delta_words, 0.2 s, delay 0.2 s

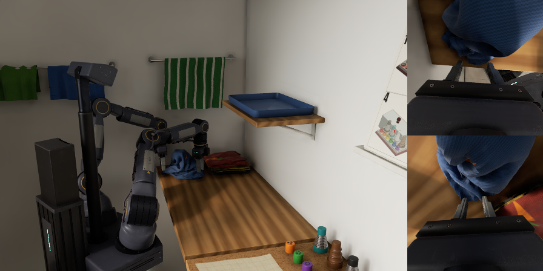R -23 685 1802, 0 100 0, 34 0 94, 35. L -219 686 1851, 5 100 1, 22 0 -97, 58. Base. Camera 729, 0 27 96, 100 1 0

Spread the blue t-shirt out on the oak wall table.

R down 18 near 3 open 15 L left 2 down 19 near 1
